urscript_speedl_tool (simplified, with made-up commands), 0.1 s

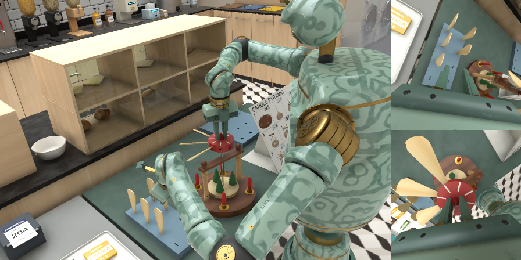R 47 586 1025, -1 100 1, 96 1 29, 17. L -137 662 819, -19 82 54, 59 -34 73, 30. Base. Camera 853, -3 48 88, 100 7 0

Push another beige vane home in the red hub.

right: speedl(in_tool([0.000, 0.000, 0.000, 0.00, 0.00, 0.00]), a=5)
right: rq_move(255)
left: speedl(in_tool([-0.011, -0.069, 0.051, 0.49, 0.02, 0.53]), a=5)
left: rq_move(185)
set_base([0.000, 0.000, 0.00])
